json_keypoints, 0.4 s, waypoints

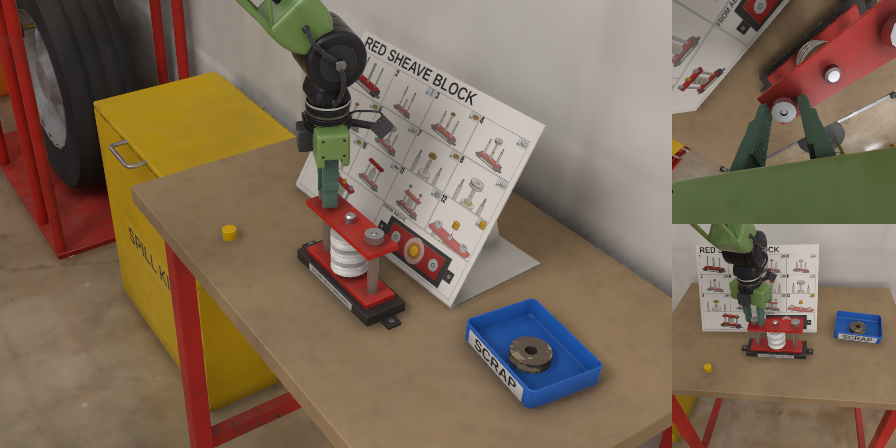R 903 -6 124, 0 0 -100, -19 -98 0, 35. Base. Camera 521 -1070 857, 29 77 -57, 94 -34 1
{"arm": {"points": [902.5, -6.0, 244.0, 908.1, 21.4, 124.1, 897.7, -32.5, 123.9]}, "base": [0.0, 0.0, 0.000]}

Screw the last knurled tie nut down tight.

{"arm": {"points": [902.3, -5.7, 244.1, 889.6, 19.2, 124.2, 915.1, -29.4, 123.9]}, "base": [0.0, 0.5, 0.001]}
